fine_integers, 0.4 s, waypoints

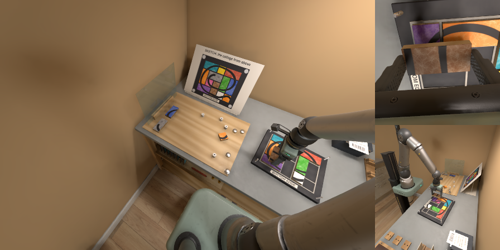R 429 -32 82, -1 0 -100, 100 -8 -1, 89. Base. Camera -6 188 690, 49 30 -82, 53 -85 0
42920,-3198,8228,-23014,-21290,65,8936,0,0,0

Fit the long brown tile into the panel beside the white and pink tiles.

42894,-10744,6747,-23196,-21146,43,7722,-1,4,0
